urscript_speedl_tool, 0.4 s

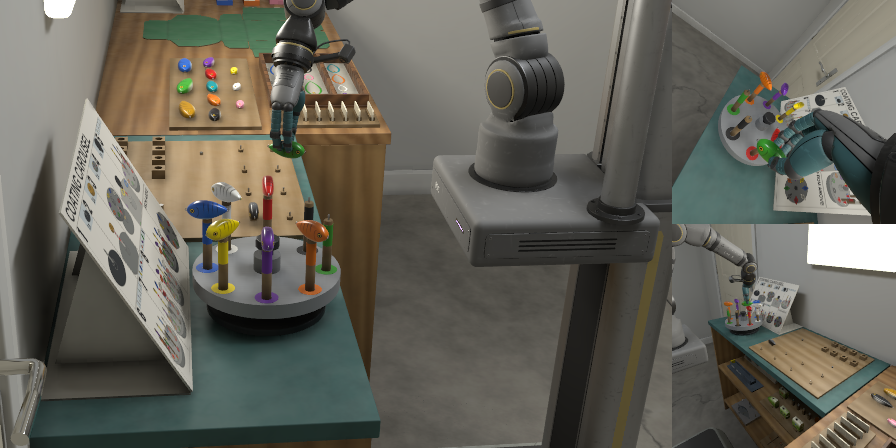R -50 572 1504, 0 100 0, -29 0 -96, 12, tips 13 27 104, 20 52 105, 5 50 105. Base. Camera 785, 2 43 90, 100 -5 0

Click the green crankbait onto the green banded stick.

speedl(in_tool([0.141, 0.175, 0.013, 0.00, 0.00, -0.52]), a=5)
rq_move(255)
set_thumb([0.000, 0.000, 0.000])
set_index([0.000, 0.000, 0.000])
set_middle([0.000, 0.000, 0.000])
set_base([0.000, 0.000, 0.000])
